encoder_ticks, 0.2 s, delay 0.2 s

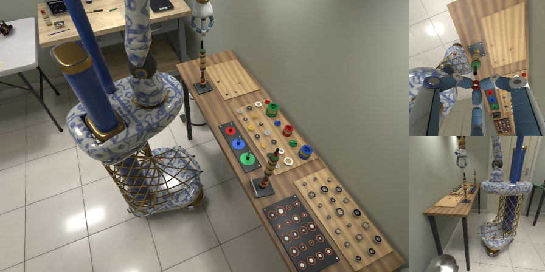R joints 37 4 48 114 -3 64 77, 411 59 1117, -1 0 -100, 43 -90 -1, 12, tips 0 -16 132, 11 7 131, -11 7 131. Torso joints 588. Base. Camera -251 -774 1760, 37 46 -81, 77 -63 -1
2470,2095,2600,3346,2013,2773,2924,12,0,-16,132,11,7,131,-11,7,131,588,0,0,2048

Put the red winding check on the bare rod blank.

2452,2128,2594,3388,1983,2710,2954,0,0,-12,129,7,4,128,-7,4,127,588,0,0,2048
